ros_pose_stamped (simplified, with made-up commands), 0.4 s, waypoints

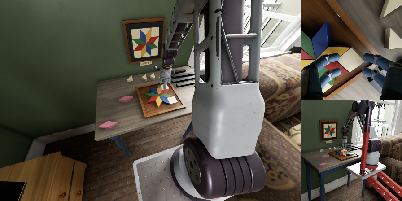R 821 -99 43, 0 0 -100, 75 -66 0, 52, tips 20 -34 136, 18 33 134, -18 32 132, -18 -33 133. Camera 305 167 541, 62 -19 -76, -29 -96 0
pose: {position: {x: 0.8208, y: -0.0985, z: 0.0429}, orientation: {x: -0.910, y: -0.414, z: 0.000, w: 0.000}}
gripper: {position: 0.0516}
thumb: {thumb_x: 0.0195, thumb_y: -0.0344, thumb_z: 0.1359}
index: {index_x: 0.0184, index_y: 0.0332, index_z: 0.1336}
middle: {middle_x: -0.0184, middle_y: 0.0317, middle_z: 0.1321}
ring: {ring_x: -0.0184, ring_y: -0.0335, ring_z: 0.1333}

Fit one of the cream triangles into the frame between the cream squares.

pose: {position: {x: 0.8695, y: -0.0890, z: 0.0567}, orientation: {x: -0.741, y: -0.672, z: 0.000, w: 0.000}}
gripper: {position: 0.0538}
thumb: {thumb_x: 0.0185, thumb_y: -0.0344, thumb_z: 0.1339}
index: {index_x: 0.0184, index_y: 0.0348, index_z: 0.1353}
middle: {middle_x: -0.0184, middle_y: 0.0348, middle_z: 0.1349}
ring: {ring_x: -0.0184, ring_y: -0.0351, ring_z: 0.1349}
